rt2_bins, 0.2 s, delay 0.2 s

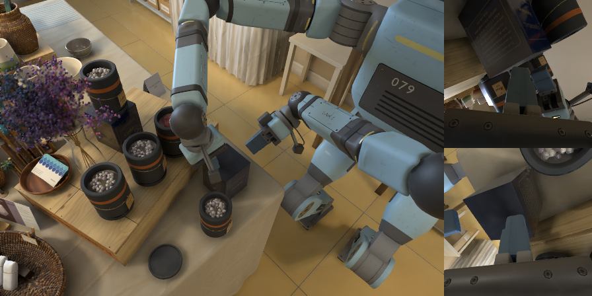R 558 -289 913, -27 12 -95, 94 -17 -29, 0. L 432 -265 898, 82 -20 -54, 54 62 58, 0. Camera 841 47 1515, -43 -46 -78, -75 67 2

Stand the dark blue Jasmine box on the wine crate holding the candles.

0 134 129 127 125 131 140 255 127 123 128 139 114 123 255
